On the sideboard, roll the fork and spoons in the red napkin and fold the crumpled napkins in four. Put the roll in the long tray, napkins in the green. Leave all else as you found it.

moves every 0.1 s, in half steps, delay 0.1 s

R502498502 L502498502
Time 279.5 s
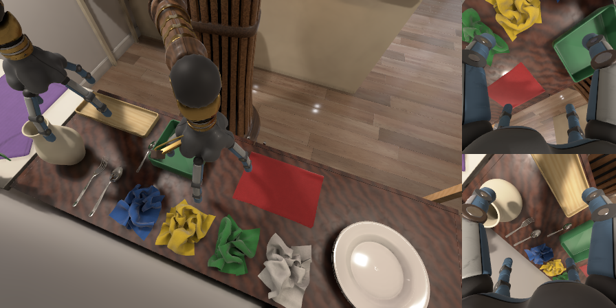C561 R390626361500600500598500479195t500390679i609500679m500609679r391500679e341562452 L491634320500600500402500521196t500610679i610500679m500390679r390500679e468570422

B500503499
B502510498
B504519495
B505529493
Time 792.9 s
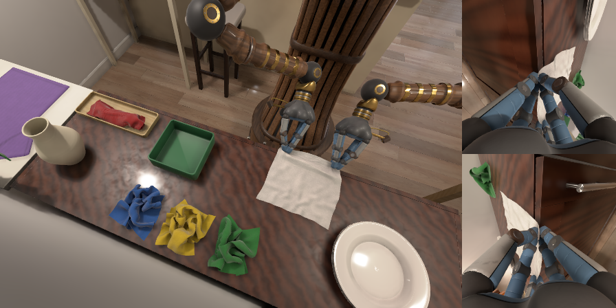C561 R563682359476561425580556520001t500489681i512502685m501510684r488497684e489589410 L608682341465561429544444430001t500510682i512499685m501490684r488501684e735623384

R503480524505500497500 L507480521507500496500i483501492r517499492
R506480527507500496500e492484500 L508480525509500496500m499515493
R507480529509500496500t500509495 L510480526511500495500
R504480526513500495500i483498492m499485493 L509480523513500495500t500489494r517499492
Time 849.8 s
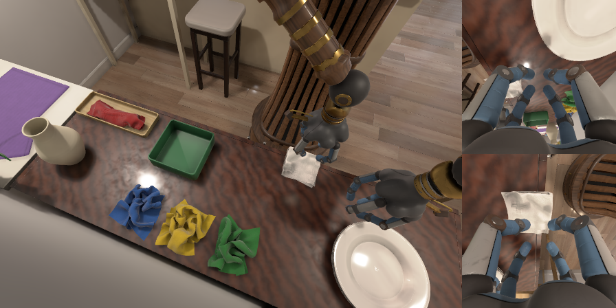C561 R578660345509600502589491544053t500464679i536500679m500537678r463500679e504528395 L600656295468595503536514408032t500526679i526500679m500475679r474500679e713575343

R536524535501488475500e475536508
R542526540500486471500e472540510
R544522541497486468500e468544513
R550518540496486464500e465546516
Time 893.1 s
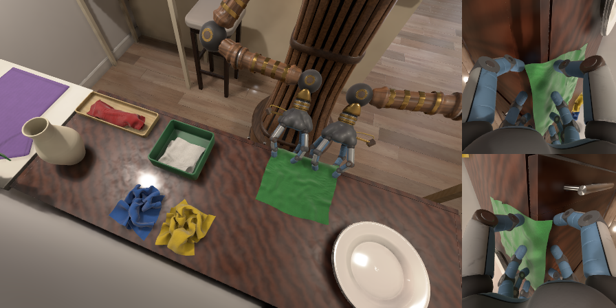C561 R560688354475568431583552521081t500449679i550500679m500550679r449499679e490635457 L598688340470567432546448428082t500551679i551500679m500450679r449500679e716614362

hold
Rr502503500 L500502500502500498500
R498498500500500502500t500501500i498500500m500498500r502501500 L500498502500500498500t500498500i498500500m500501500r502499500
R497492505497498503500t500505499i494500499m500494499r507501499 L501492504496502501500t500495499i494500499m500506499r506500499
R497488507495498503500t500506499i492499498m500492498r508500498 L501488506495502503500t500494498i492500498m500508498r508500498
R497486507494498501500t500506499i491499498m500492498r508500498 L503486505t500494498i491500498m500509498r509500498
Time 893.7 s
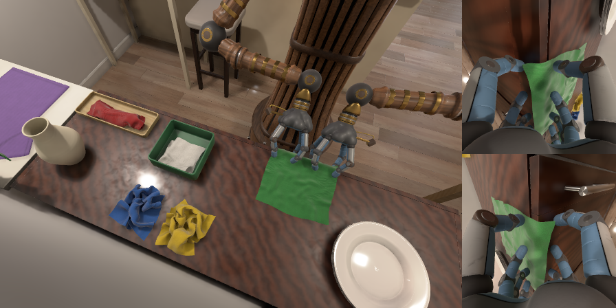C561 R560688354475567431583552520080t500450679i551501679m500549679r449500679e489635458 L598688340470567432546448428080t500550679i550500679m500450679r450500679e716614362

R497490507t500506499i490499498m500492498r507500498 L503490505496500501500t500495499i491501498m500508498r508500498
R497494505496500501500t500506498i490498497m500493498r507500498 L503494503496502501500t500495499i493500498m500507498r507500498
R499496504t500505499i492498498m500494499r506500499 L503496503496502501500t500496500i495500499m500505499r505500499
R499494504497498503500t500504499i491498498m500494499r506500499 L505496503t500495499i494501498m500505499r505500499
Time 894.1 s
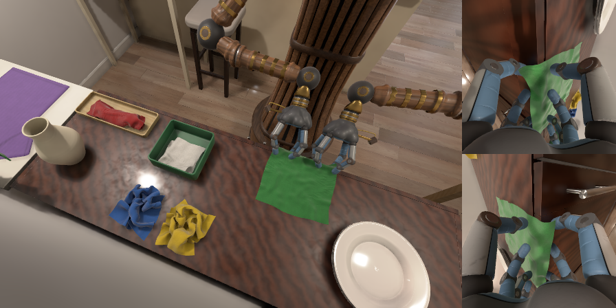C561 R560686355475564428582554519060t500459677i542502677m500539676r460500676e488634459 L598686341468564430546446429061t500541677i540499676m500461676r461500676e718614363

R497494505t500502500i495499499m500497500r503500500 L505496503498500500500t500497500i496501500m500503500r503500500
R497496505t500503500i493498499m500496500r504500500 L505494503t500496499i495500499m500504499r504500499
R497496505498498500500i496498499m500498500r502500500 L505494503496502501500t500498500i497500500m500502500r502500500
R497496505496498501500t500504499i494498499m500496499r504500499 L507496503t500497500i496500500m500504500r504500500
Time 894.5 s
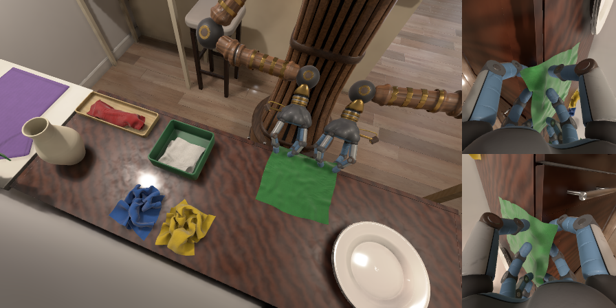C561 R559685356475563427581555519052t500462676i536502676m500534675r465500675e487633459 L599685341467563429546445430052t500537676i535500676m500465675r465500675e719613363

R495496505t500502500i496498500m500498500r502500500 L507496503498500502500i498500500m500502500r502500500
R495494507496500501500t500503499i495499499m500497499r504500499 L505496503498500502500t500502503i503500504m500496504r497500504
R497494507t500501500i497499500m500498500r502500500 L505496505t500501503i502500504m500497504r498500504
R497496507t500503500i496499499m500497500r503500500 L507496505498500500500t500499502i500500503m500499503
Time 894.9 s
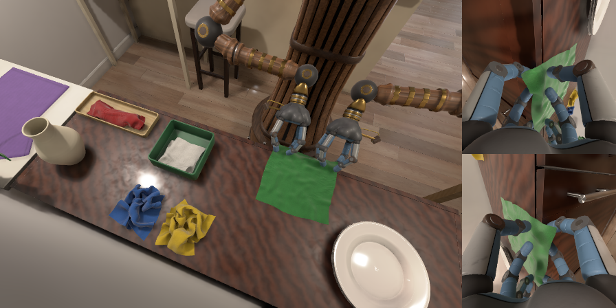C561 R558684357475561425581556518044t500466676i531501675m500530675r469500675e486632460 L601684341466561429546444431048t500535677i533500676m500467676r467500676e720612363

R496498509t500501500i499499500m500499500r501500500 L509496504t500495500i496500500m500504500r504500500
R494498512t500503500i497499500m500497500r503500500e496500511 L509496504t500494500i494500500m500505500r506500500
R494496512t500496503i506500504m500505504r494500504 L510496506t500495500i494500500m500505500r506500500
R495496513t500501503i501500504m500500504r500500504 L512496506t500495500i495500500m500505500r505500500
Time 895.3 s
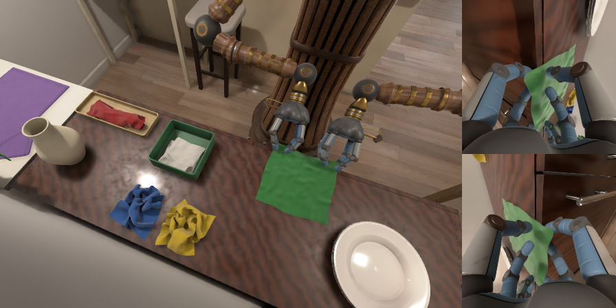C561 R557683359475561425581556518040t500469676i528500675m500528675r471500675e485632462 L602683342466561428546444431044t500531679i531500679m500468679r468500679e722612364

R495498513t500507502i494500503m500494503r506500503 L513498503t500495500i494500500m500505500r506500500
R496498511t500510501m500496501r509500501 L511498504t500495500i495500500m500505500r505500500
R498496509t500505500i494500500m500494500r506500500 L507498505t500499499i498500499m500501499r502500499
R497498505i497500499m500496499r503500499 Lt500496498i493500497m500506497r506500497
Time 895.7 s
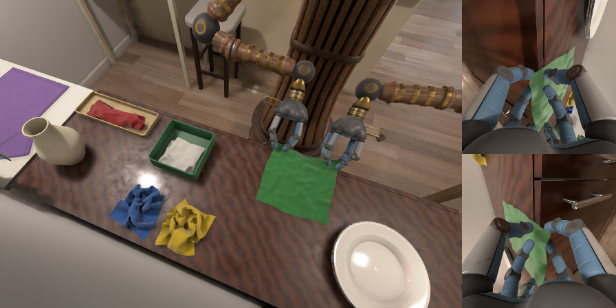C561 R556683361475561425581556518032t500474679i526500679m500526679r474500679e483631464 L605683342466560428546444431032t500525679i525500679m500474679r475500679e724611364

Rt500504498i493500497m500491497r507500497 L501498504t500498500i499500500m500502500r501500500
Rt500502500i499500500m500499500r501500500 Lt500499500i497500499m500502500r503500499
Lt500497499i494500498m500505498r506500498
R500498502 Lt500493497i489500495m500511495r511500495
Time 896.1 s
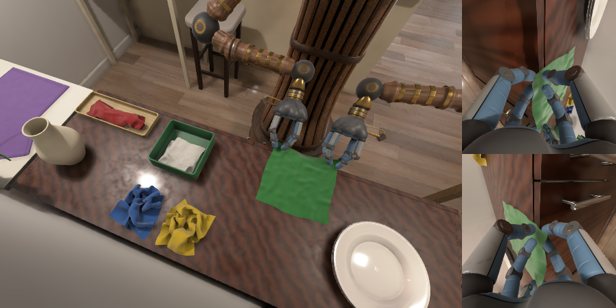C561 R556683361475561425581556518023t500478678i520500678m500520678r479500678e483631464 L605683343466560428546444431027t500523678i521500678m500477678r478500678e725610365

hold
Lt500503502i507500503m500496503r494500503
Rt500502500i498500500m500497500r502500500 Lt500504503i506500504m500493504r494500504
Rt500505500i495500500m500495500r505500500 Lt500500503i503500504m500498504r498500504
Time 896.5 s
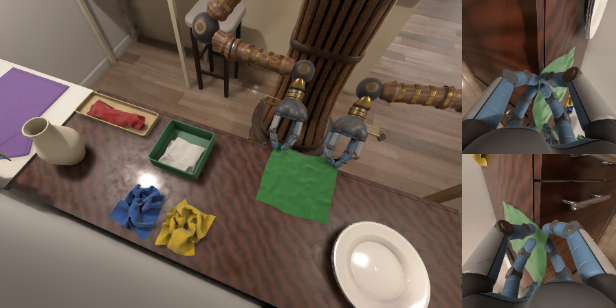C561 R556683362475561425581556518026t500477679i522500679m500523679r478500679e483631464 L605683343466560428546444431014t500518676i514500675m500485675r486500675e725610365

Rt500505500m500494500r506500500
Rt500505500i494500500m500494500r506500500 Lt500495500i496500500m500504500r504500500
Rt500505500i494500500m500494500r506500500 Lt500494500i495500500m500505500r505500500
Rt500505500i494500500m500494500r506500500 Lt500494500i495500500m500505500r505500500
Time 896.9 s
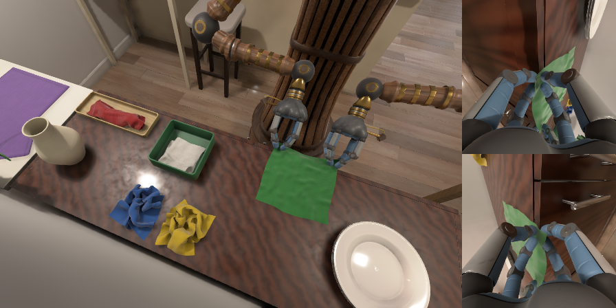C561 R556683361475561425581556518015t500483679i518500679m500517679r483500679e483631464 L605683343466560428546444431016t500517679i517500679m500482679r483500679e725610365

Rt500505499i494500499m500494499r506500499 Lt500494500i495500500m500505500r505500500
Rt500505500i494500499m500493499r507500499 Lt500494500i494500500m500506500r506500500
Rt500506500i493500499m500493499r507500499 Lt500493499i493501499m500506499r506500499
Rt500506499i493499499m499491500r509500500 Lt500491499i491501500m499508499r508500500
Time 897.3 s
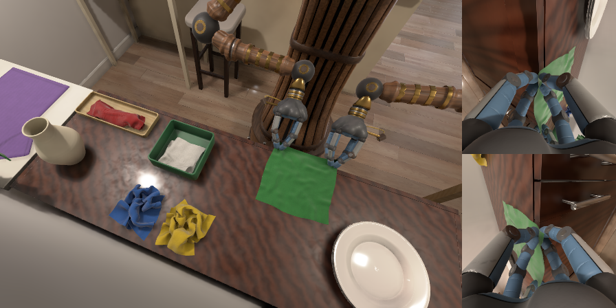C561 R556683361475561425581556518006t500487680i513501680m501512680r487500680e483631464 L605683343466560428546444431007t500512681i513499680m501486680r487500680e725610365

Rt500506498i492499500m499490499r510501499 Lt500490499i496502498m499510500r510500500
Rt500506497i492499496m499490496r509501495 Lm499511499r511500498
Rt500510495i487499492m499486492r514501491 Lt500490496i489503496m499512496
Rt500513493i482499488m499481489r519501488 L500500500t500487494i482502495m499514491r515499493
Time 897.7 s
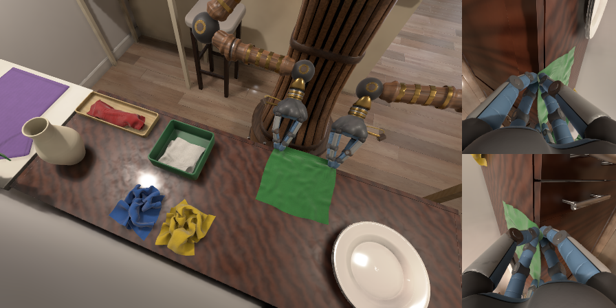C561 R556683362475561425581556518003t500488681i513501683m501511684r488499684e483631464 L605683343466560428546444431003t500510684i514498682m501488684r488501684e725610365

Rt500512493i481498488m499481489r520502489 Lt500484492i478502492m499519489r521499490
Ri481498489 Lt500482491i477502489m499520488r523499488
Li477502488
Lr522500489
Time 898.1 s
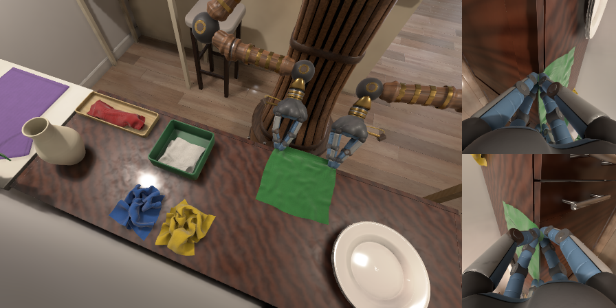C561 R556683361475561425581556518000t500491680i513502682m501510683r488498682e483631464 L605683343466560428546444431002t500510683i512498685m501488683r489500684e725610365

hold
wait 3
R500496502 L500496502
R501494504 L501494504
R501490506502500500500 L501490504502500500500
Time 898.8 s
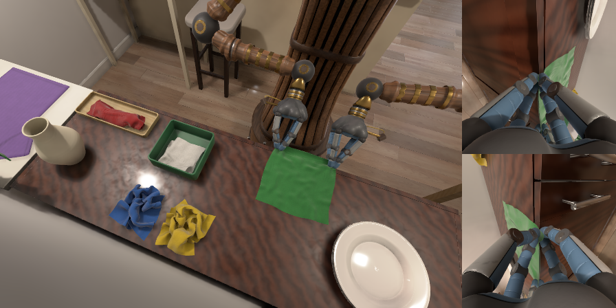C561 R556683362475561425581556518000t500491680i513502682m501510683r488498683e483631464 L605683343466560428546444431002t500509683i512498684m501488683r489500684e725610364

R502486508 L501486506
R502482508504500499500 L504482507503500497500
R502480510506500499500 L504478509503500497500
R504476509505500497500 L504476509505500497500
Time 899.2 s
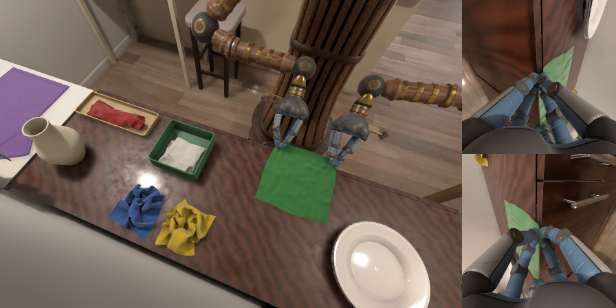C561 R556680363475563426581555519000t500491680i513502682m501510683r488498683e482630464 L606680344466562429545445430002t500509683i512498684m501488683r489500684e725609364

R504474509507500496500 L504474507507500496500
R502472510511500495500 L502470510509500496500
R502470510511500495500 L504470507511500495500
R502470508511500495500 L503468505513500495500
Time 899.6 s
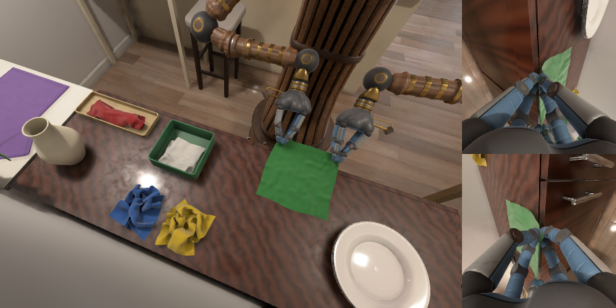C561 R557675365477568430583551523000t500491680i513502682m501510683r488498683e482629463 L607675346468567433544448427002t500509683i512498684m501488683r489500684e726605362

R501470506513500495500 L503468503513500495500
R498470498517500494500e506502488 L500468498515500495500
R496468491519500494500 L498468490519500492500
R493470485521500491500 L495470485523500491500e491466477
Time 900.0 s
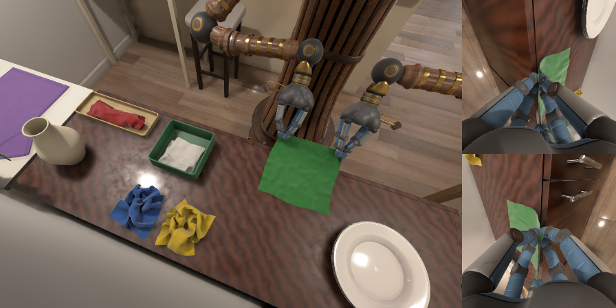C561 R557668366480576438585545528000t500491680i513502682m501510683r488498683e482629461 L607668346471575441542454422002t500509683i512498684m501489683r489500684e726599359

R489472480523500491500 L491472479523500491500
R489474478523500491500 L490474475523500491500
R488478476523500491500 L490476474523500491500
R486480474523502491500 L490478472523500491500
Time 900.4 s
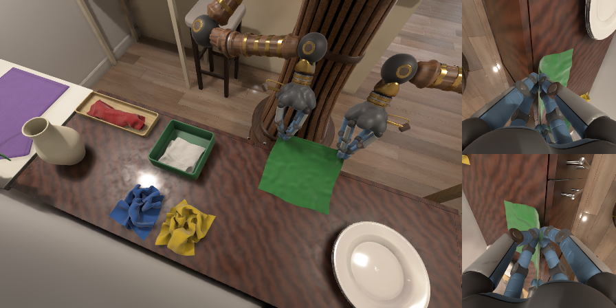C561 R556663361486587452587533535000t500491680i513502682m501510683r488498683e484628454 L606662342476586455539466415001t500509683i512498684m501489683r489501684e723591353

R486482472523500491500 L487482470525500490500
R487486470523500491500 L487486470525500490500
R487490470523500491500e495464450 L489488470523500491500
R487490470523500491500e484444446 L489490468523500491500
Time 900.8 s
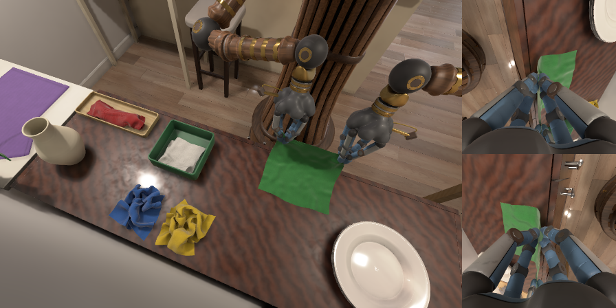C561 R553659355493595469589520540000t500491680i513502682m501510683r488498683e486624445 L603659336483594472537479409001t500510683i511498684m501489683r489501684e718584348

R485490469521500491500e480436447 L487492468523500491500
R485492469521500491500e485438450 L487492468523500491500
R485492469523500491500e498452453 L487492468523500491500
R486492472521500491500e503462460 L490492472521500491500
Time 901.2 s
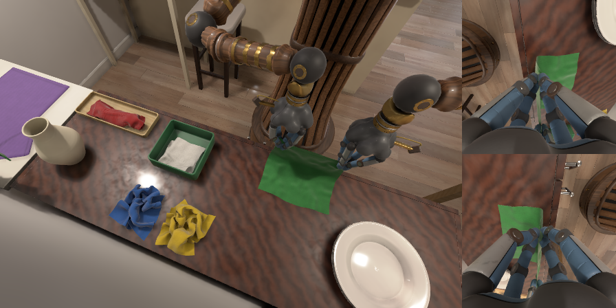C561 R551658349499599486590507542000t500491680i513502682m501510683r488498683e482612433 L600657329490599489536493407001t500510683i511498684m501489683r489501684e711580344

R489494480517500492500e501464467 L491494477517500492500
R493494487509500496500e499468476 L493494485511500495500
R496496493506500499500e496474482 L499496494505500497500
R498498498e498486490 L500496500502500500500
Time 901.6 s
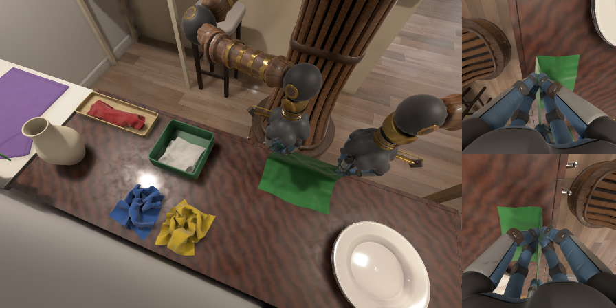C561 R549657344505600499590496543000t500491680i513502682m501510683r488498683e482604426 L598656324495600503536504407001t500510683i511498684m501489683r488501684e704577341

Re500496498 L500498500
hold
hold
L500498502
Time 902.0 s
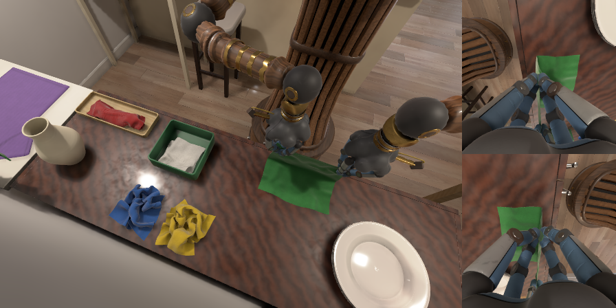C561 R548657343505600500590495543000t500491680i513502682m501510683r488498683e482602425 L598656323496600504536505407001t500510683i511498684m500489683r488501684e703577341

hold
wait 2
R498500500502500498500 L500500500502500498500
R497502495503500497500 L497502497503500497500
R493508489508500498500 L493506489507500496500
